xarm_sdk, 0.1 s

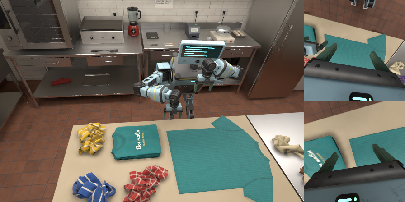R 512 -243 982, 1 0 -100, 0 100 0, 107. L 429 -17 1171, 0 0 -100, 0 100 0, 102. Base. Camera 1452 -532 2004, -74 10 -67, 11 99 3
right.set_servo_cartesian([511.9, -242.7, 982.1, -179.8, 0.7, 179.9])
right.set_gripper_position(827)
left.set_servo_cartesian([429.4, -17.3, 1171.4, 179.9, 0.1, 180.0])
left.set_gripper_position(788)
base.move(0.0, 0.0, 0.0)

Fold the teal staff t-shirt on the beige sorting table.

right.set_servo_cartesian([513.5, -241.5, 981.1, -179.8, 0.7, 179.9])
right.set_gripper_position(742)
left.set_servo_cartesian([426.4, 18.1, 1157.4, 180.1, 0.1, 180.0])
left.set_gripper_position(742)
base.move(0.0, 0.2, 0.0)
